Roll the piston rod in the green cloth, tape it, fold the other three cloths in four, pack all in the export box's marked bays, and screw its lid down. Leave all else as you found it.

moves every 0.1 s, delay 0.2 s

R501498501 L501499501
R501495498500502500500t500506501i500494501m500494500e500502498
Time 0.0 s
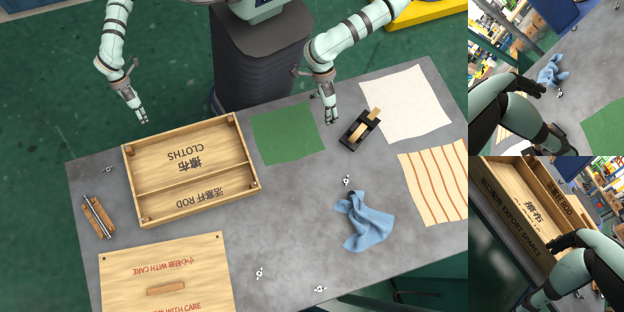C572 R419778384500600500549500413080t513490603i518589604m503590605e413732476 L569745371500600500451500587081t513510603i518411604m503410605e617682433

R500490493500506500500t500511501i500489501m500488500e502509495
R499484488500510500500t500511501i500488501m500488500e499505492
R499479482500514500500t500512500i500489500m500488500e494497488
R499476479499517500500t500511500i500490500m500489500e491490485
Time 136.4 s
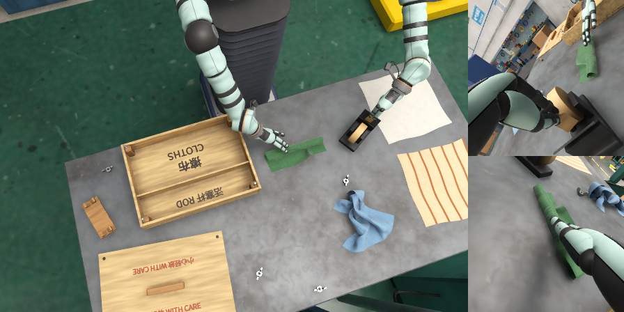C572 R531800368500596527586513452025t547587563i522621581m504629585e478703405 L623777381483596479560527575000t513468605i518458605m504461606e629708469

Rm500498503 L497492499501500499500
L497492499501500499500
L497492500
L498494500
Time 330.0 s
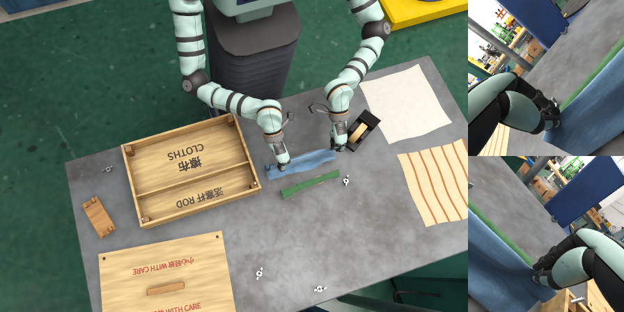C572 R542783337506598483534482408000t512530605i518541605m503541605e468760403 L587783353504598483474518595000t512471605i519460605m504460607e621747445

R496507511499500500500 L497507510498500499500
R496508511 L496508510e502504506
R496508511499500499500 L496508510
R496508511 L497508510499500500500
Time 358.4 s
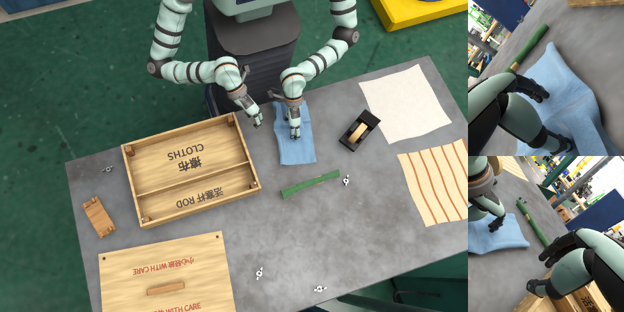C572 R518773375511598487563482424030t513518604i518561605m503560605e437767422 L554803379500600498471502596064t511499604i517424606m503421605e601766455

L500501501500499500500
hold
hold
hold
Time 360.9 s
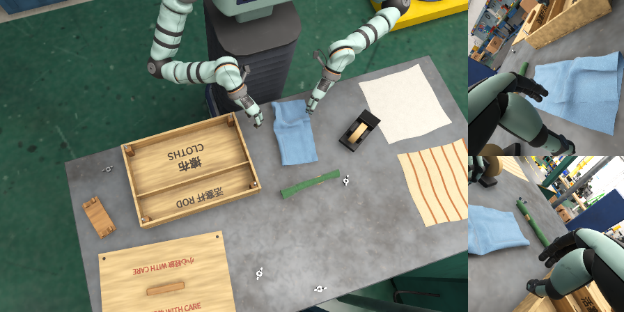C572 R518774375511598487563483424030t513518604i518561605m503560605e437767422 L574786398498600496545504589072t513503604i517419606m503419605e640743471

hold
L498500502500503500500t500494500i500504500m500506500
L497502503500507500500t500489500i500510500m500511500
L495504503500511500500t500488500i500510500m500512500
L494505504500514500500t500489500i500510500m500512500
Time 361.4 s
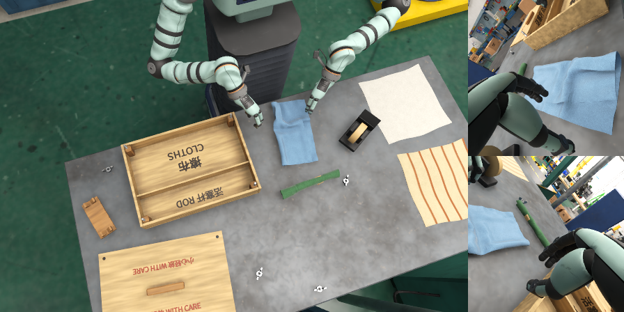C572 R518773375511598487563482424030t513518604i518561605m503560605e437767422 L573787399498600497550504587063t513499605i517423606m503423605e640742471

L494505505500516500500t500496500i500508500m500505500
L494505505500516500500t500496500i500503500m500504500
L494505505500516500500t500497500i500503500
L494505505500516500500
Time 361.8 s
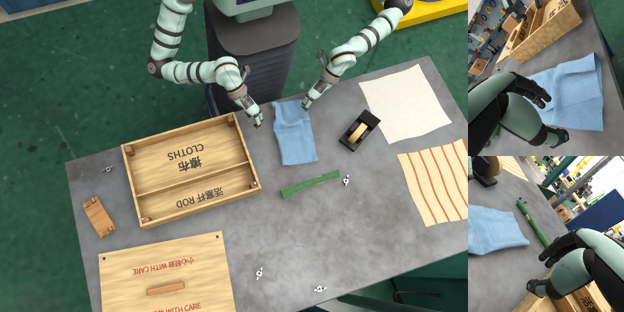C572 R518773375511598487563483424030t513518604i518561605m503560605e437767422 L571790400497600497568504573044t513490605i517433606m503433605e641740468

L493505505500516500500t500492499i500506499m500504499
L493505505500516500500t500499500i500502500m500501500
L494505504500516500500
L494506505500516500500t500502500i500498500
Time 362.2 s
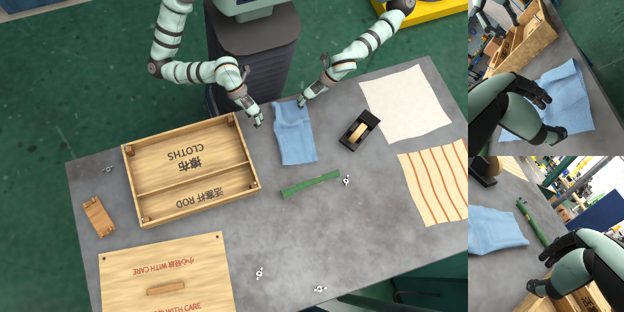C572 R518773375511598487563483424030t513518604i518561605m503560605e437767422 L568793402496600498584504554035t513484604i517437605m503436605e641737465

L494505505500516499500
L493505505500516499500
L493505504500516500500
L494505505501515500500
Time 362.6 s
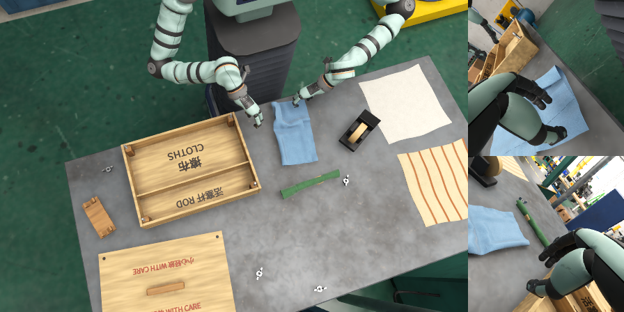C572 R518773375511598487563483424030t513518604i518561605m503560605e437767422 L565796404497600499595504532038t513486604i517435605m503436605e639737460

L495503504501511500500
L497502502500507500500
L498503502
L500504502
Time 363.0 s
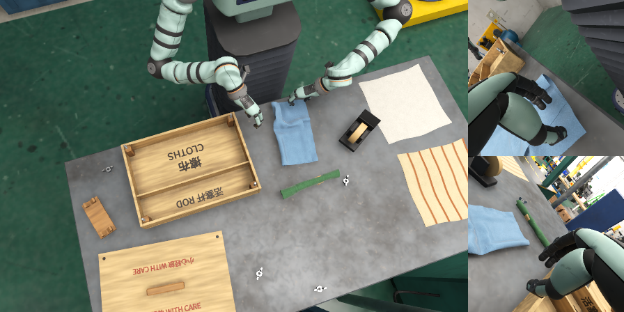C572 R518774375511598487563482424030t513518604i518561605m503560605e437767422 L563798405496600500599504515038t513486604i517435605m503436605e637738457

L500506501
L500507501
L500508501
L500508501
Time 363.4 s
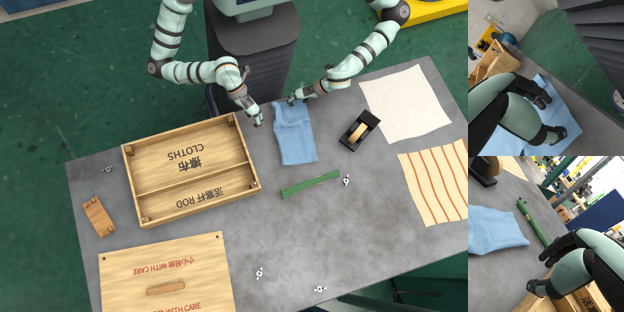C572 R518773375511598487563482424030t513518604i518561605m503560605e437767422 L563801405496600500599504515038t513486604i517435605m503436605e636740458

L500506501
L499503501
hold
L500503500m500499500
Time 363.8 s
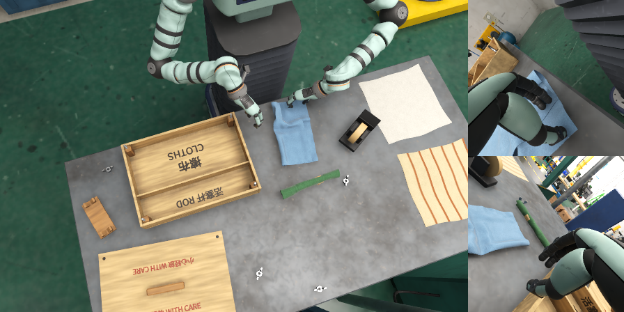C572 R518773375511598486563482425030t513518604i518561605m503560605e437767422 L563803405497600500599503515038t512486604i517435605m503436605e635741458

Li501500500
L500503501t500500501
hold
hold
L501504501t499497500i500502500m500502500
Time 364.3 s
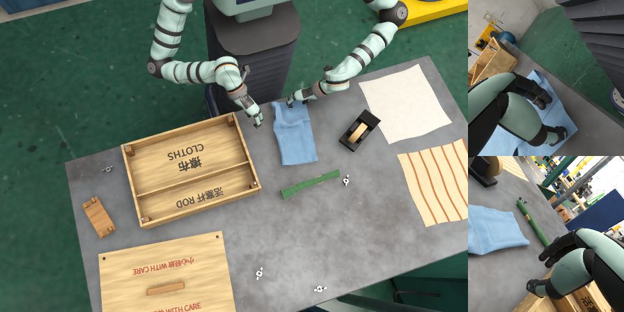C572 R518774375511598487563482424030t513518604i518561605m503560605e437767422 L563803405497600500599503515039t513487605i518435605m503435605e635741457

L502504502t500492500i500508500m500508500
L503504502t499488500i500512500m500512500
L503504502i500512500m500512500
L503504501t500488500
L502504501500501501500t500495500i500505500m500505500
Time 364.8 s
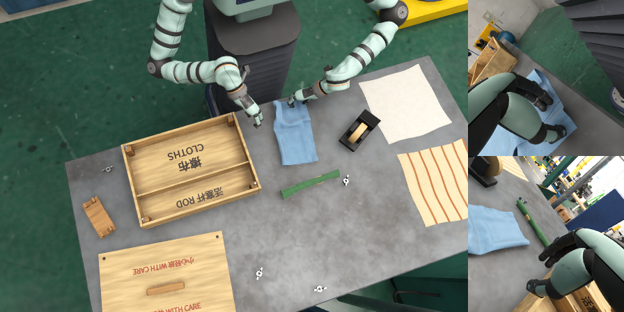C572 R518773375511598487563482424030t513518604i518561605m503560605e437767422 L564803405497600500599503515022t512479605i518445605m503445605e636741458

L502504502t500496500i500503500m500503500
L503504502500500501500t500498499m500501500
L503504502t501492498i499505499m500503499
L503504502t502486496i499509497m500505498
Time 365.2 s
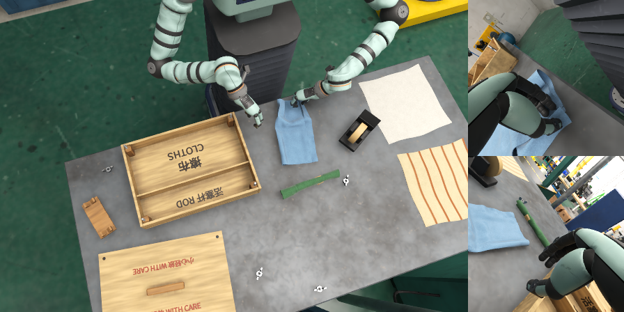C572 R518774375511598487563482424030t513518604i518561605m503560605e437767422 L565803405496600500599504514010t512473604i518450605m503450605e636741459

L504503502t502485495i499510496
L505503502500500500500i500510496m500504498
L504503502i500508497
L503502501t501491497i500507498m500502500
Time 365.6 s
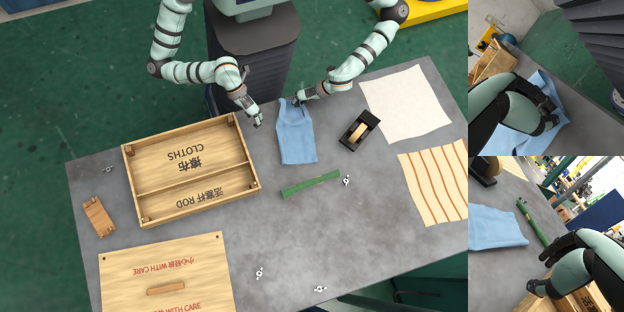C572 R518774375511598487563482424030t513518604i518561605m503560605e437767422 L566803405495600500599505514001t513467603i517453604m503453604e637741460

L502502501500500500500t501492497
Lt501493498i499506498
Lt501495499
Lt501497499i500504499m500501500
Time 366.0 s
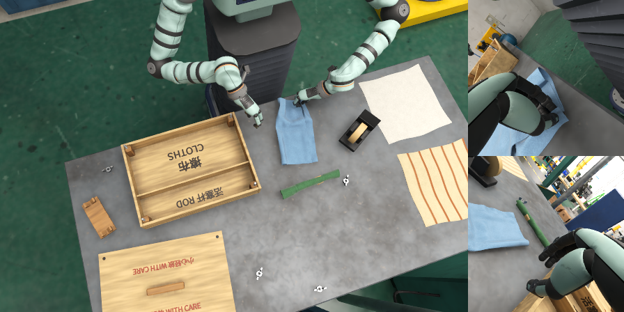C572 R518773375511598487563482424030t513518604i518561605m503560605e437767422 L567803406495600500599505514000t513466603i518453604m503454604e637741460

Lt501499500i500503500
Lt500501500i500502500m500500501
Li500501500
L500503501t500506501i500496500m500494501
L499503501t500514502i500486501m500486501
L498503501t500520502i500480501m500484501
L498503501500500499500t500520501i500479501m500481501
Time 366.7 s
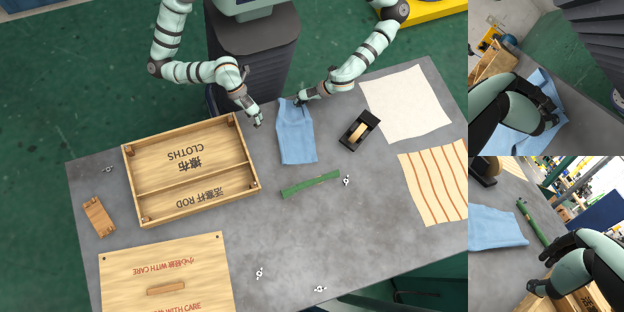C572 R518773375511598487563482424030t513518604i518561605m503560605e437767422 L566803406495600500599505514003t513469603i518453604m503453604e637741460

L498503501t500520500i500483500m500484500
L498503501t500518499i500489499m501487499
L498503501t501517500i500493499m501491499
L498503501t501516500
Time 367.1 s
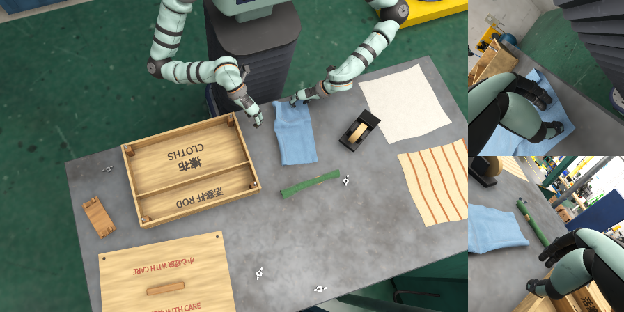C572 R518773375511598487563482424030t513518604i518561605m503560605e437767422 L565803405496600500599504514037t512482604i518432605m503433605e636741459

L498502501500500500500t501507501i500499500m500497500
L498502501t501493500i500507500m499503500
L498503501500500500500t501483499i500512500m499507500
L497502501t501479498i500513500m500508500
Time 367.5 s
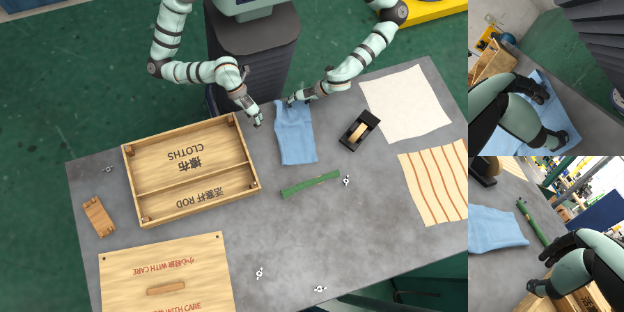C572 R518773375511598487563482424030t513518604i518561605m503560605e437767422 L564803405497600500599504514053t513492604i518427605m504426604e635741458

L496502501m500506500
L497502500i500507500m500505500
L499502501t500498500m500504500
Lt499502501i500502500
